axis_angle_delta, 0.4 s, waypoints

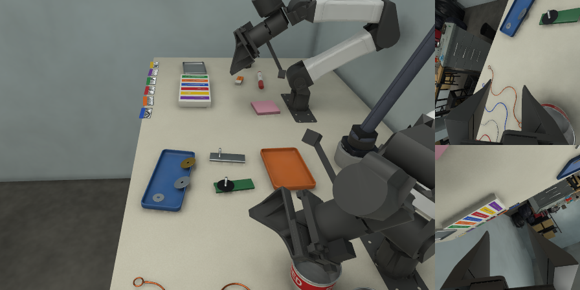R 284 -295 931, 82 3 -57, 15 95 26, 75. L 306 281 919, 70 -22 -68, -71 -21 -67, 62. Camera 435 634 1309, -10 -81 -57, -100 9 4

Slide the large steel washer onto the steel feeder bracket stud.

left position: 2.7 -4.4 -0.4; rotation: 0.55 -0.07 -0.84 23.2
